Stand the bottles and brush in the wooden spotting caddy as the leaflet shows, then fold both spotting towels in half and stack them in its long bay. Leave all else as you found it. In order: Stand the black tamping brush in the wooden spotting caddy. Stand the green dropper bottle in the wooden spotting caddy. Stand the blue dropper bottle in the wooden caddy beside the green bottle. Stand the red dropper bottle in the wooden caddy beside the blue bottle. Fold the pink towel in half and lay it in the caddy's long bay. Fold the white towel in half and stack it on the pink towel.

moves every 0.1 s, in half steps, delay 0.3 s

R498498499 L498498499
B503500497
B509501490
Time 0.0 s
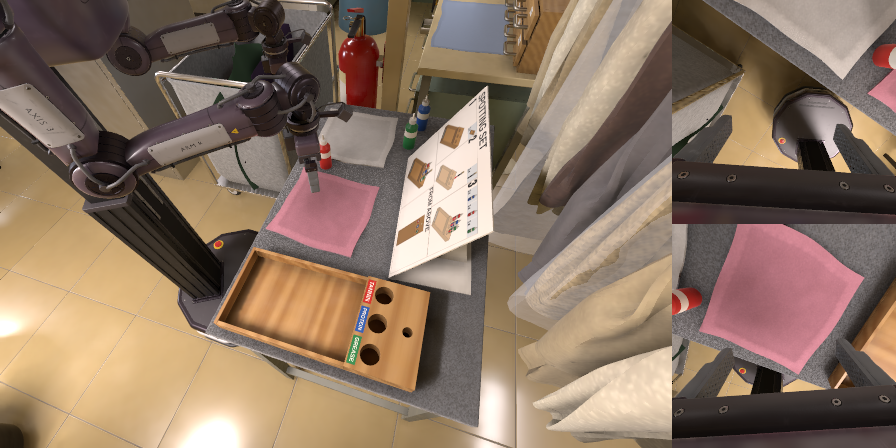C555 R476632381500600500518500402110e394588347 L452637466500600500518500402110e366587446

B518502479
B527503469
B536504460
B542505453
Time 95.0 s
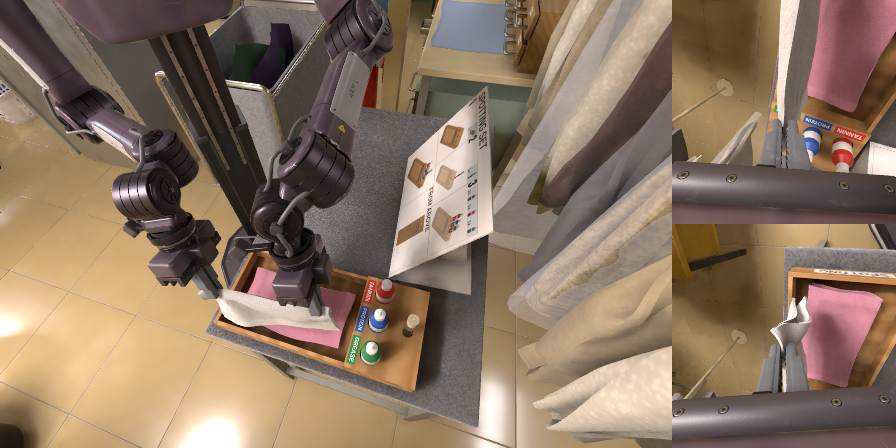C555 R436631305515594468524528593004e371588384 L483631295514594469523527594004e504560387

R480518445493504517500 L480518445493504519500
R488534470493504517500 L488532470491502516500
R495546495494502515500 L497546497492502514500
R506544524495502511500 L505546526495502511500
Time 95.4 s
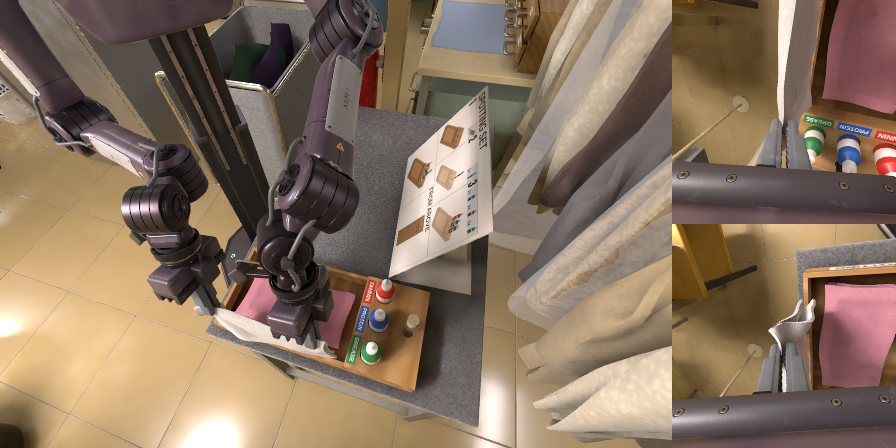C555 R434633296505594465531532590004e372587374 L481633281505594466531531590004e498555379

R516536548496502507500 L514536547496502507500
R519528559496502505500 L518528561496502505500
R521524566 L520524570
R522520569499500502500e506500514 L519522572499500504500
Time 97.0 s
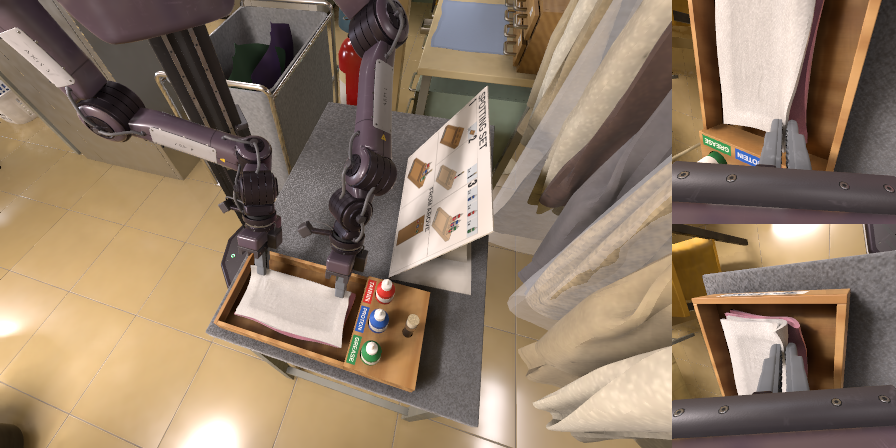C555 R446664331487590459528543586004e382587384 L492663316487590459527543586004e514569413

hold
hold
hold
hold
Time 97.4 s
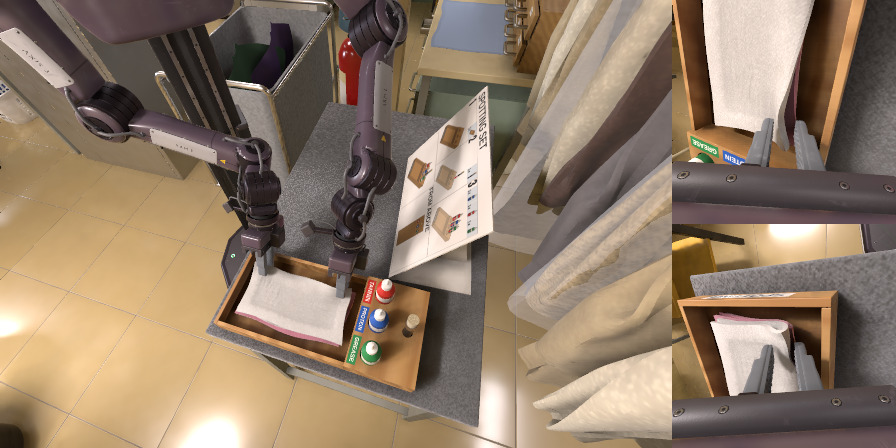C555 R447666333487590459528543586022e382587383 L493666318487591460527542586022e514569414

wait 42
R497500503502500499500 L499498502502500499500
R491502510512500495500 L507500504512500495500
R485502517523500494500 L517502507521500493500
R482502520527500493500 L521502508525500492500
R482502520525500492500 L521502508526500491500
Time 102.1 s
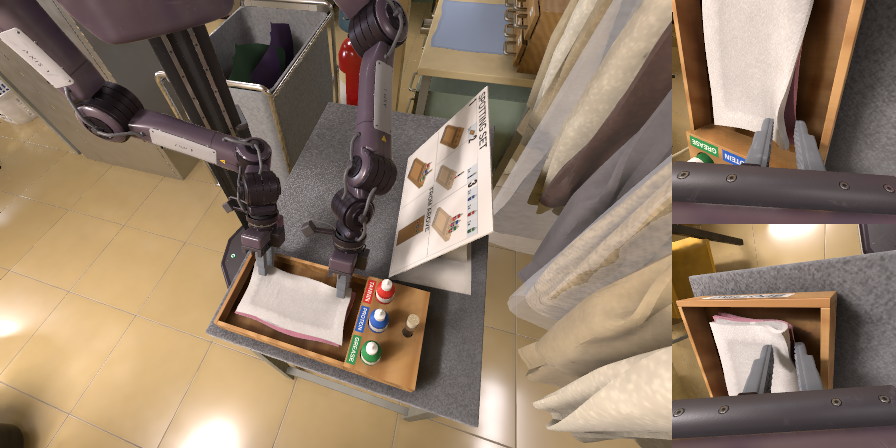C555 R447666334488591461528541587022e382587384 L493666318488591461527541587022e514569414

R486500513514500494500 L513500506516500494500
hold
hold
hold
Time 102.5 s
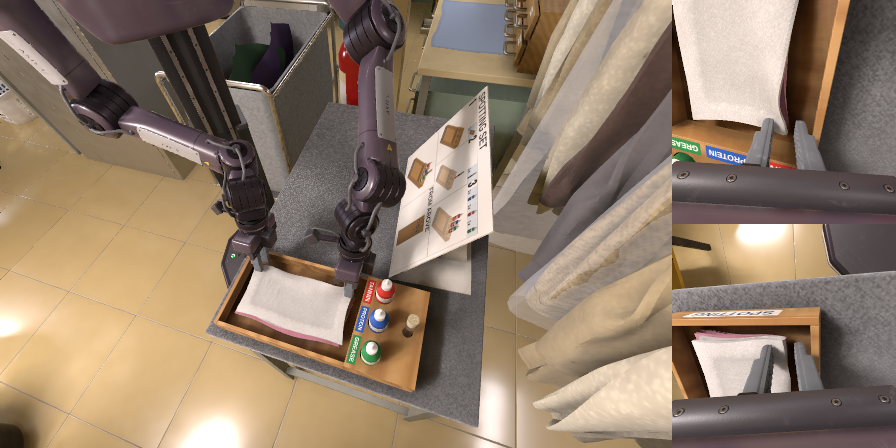C555 R443667337493597478530523593022e377588388 L498667319493597478529523593022e512567405

hold
R498500499
hold
L496498499
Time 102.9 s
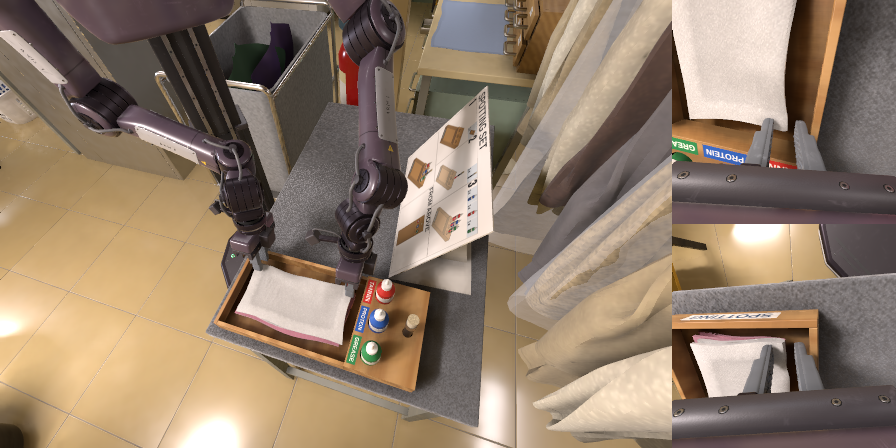C555 R443667338494597479530522593022e376588389 L498667320493597479529522593022e511567403

hold
hold
hold
R500474506 L500474506
R501450511 L501448511
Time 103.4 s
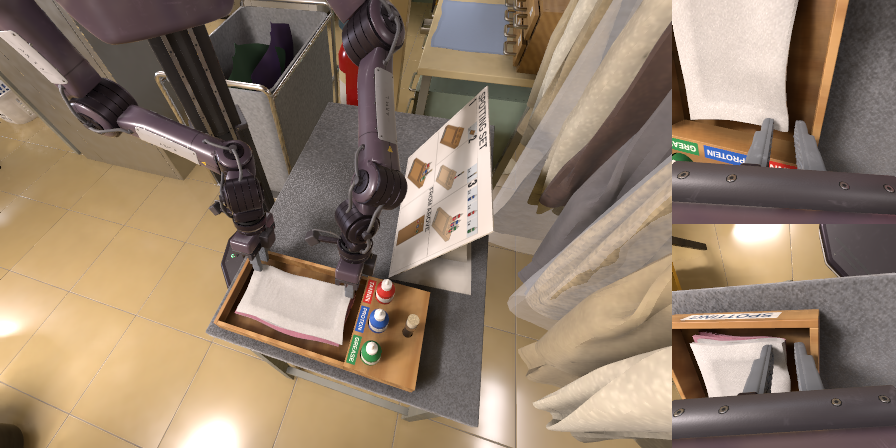C555 R443667338494597479530522593022e376588389 L498667320493597479529522593022e511567403

R499438510e482502462 L503434513499500498500
R495436503499500498500e477502450 L503428513498500493500
R481432480496500493500 L502416509493498488500
R464430457493498490500 L501410502490498485500
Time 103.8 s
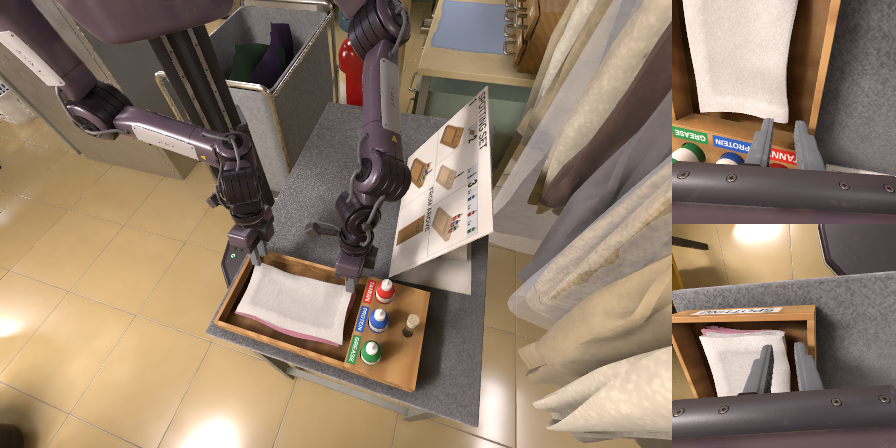C555 R443660339494597479530522593022e374588387 L498659321494597478529523593022e514566406

R454434443491498487500 L501424502491498487500
R453442439493498488500 L499446502494498490500
R460458449494500492500 L499472502497500495500
R472474465495500496500
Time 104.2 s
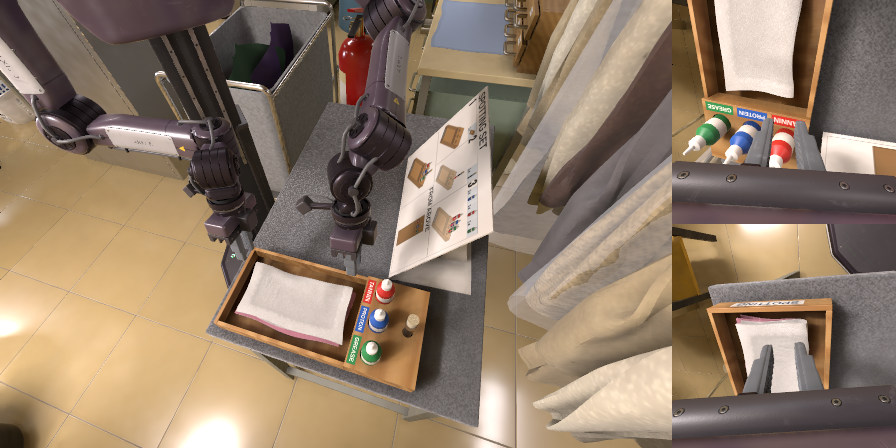C555 R439645333500597474531524592022e365588377 L500641322503596473531525592022e521562412

R486488482
R495496495
hold
hold
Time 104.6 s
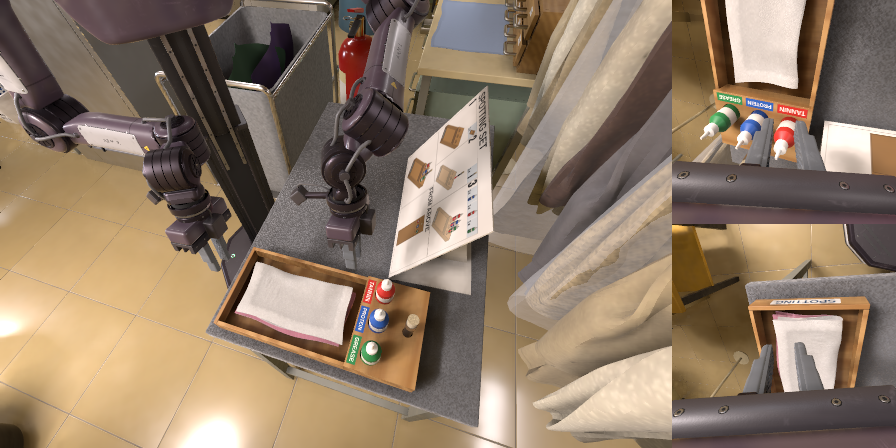C555 R431637323506595471531526591022e357587379 L500636322506595471531526591022e523561413

hold
L498498501
hold
R498500499
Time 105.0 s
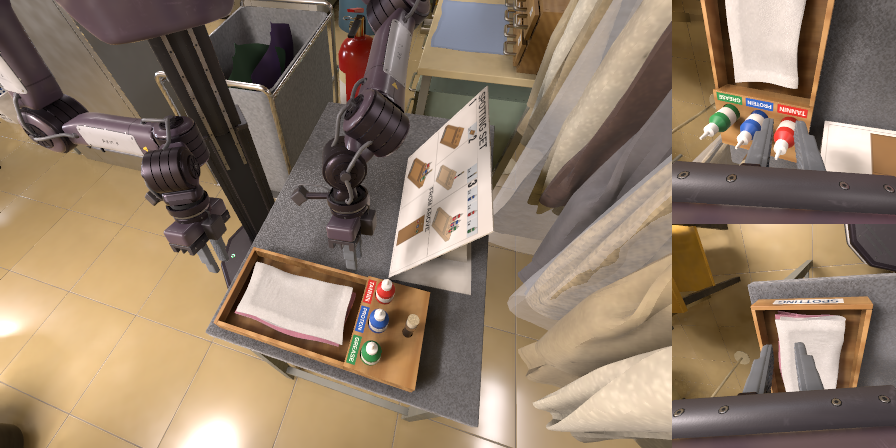C555 R431637322506595471531526591022e357587378 L500636322506595471531526591022e523561413

hold
hold
hold
hold
hold
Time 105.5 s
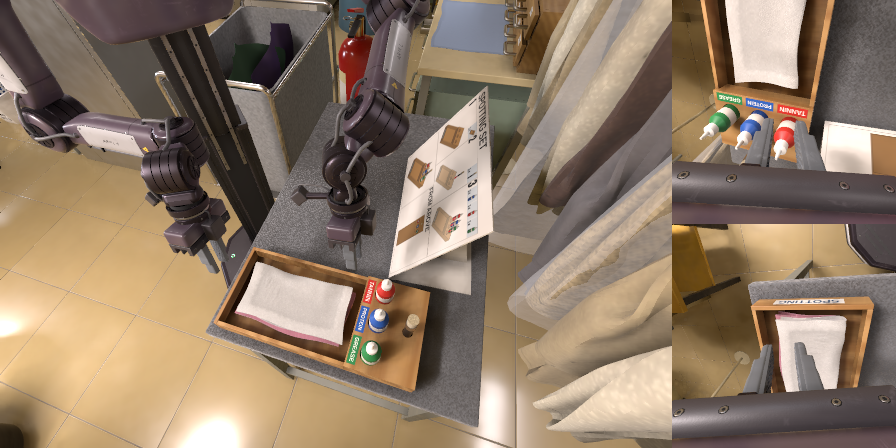C555 R431637322506595471531526591022e357587379 L500636322506596471531526591022e523561413

hold
hold
hold
hold
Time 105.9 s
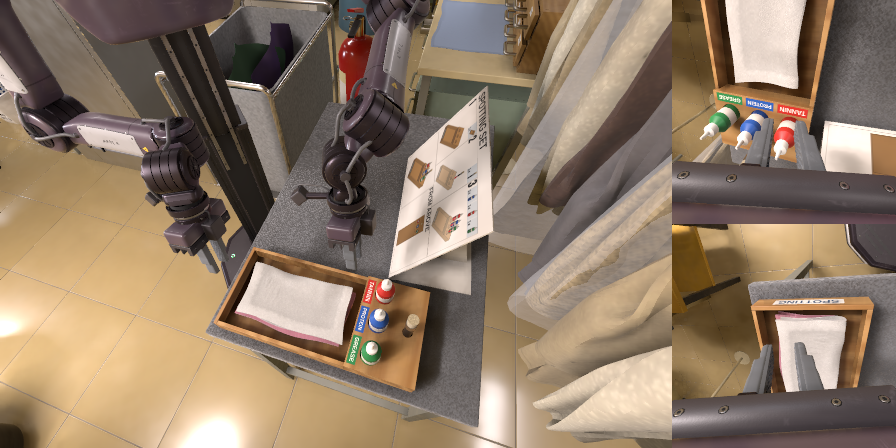C555 R431637322506595470531526591022e357587379 L500636322506595471531526591022e523561413

hold
hold
hold
hold
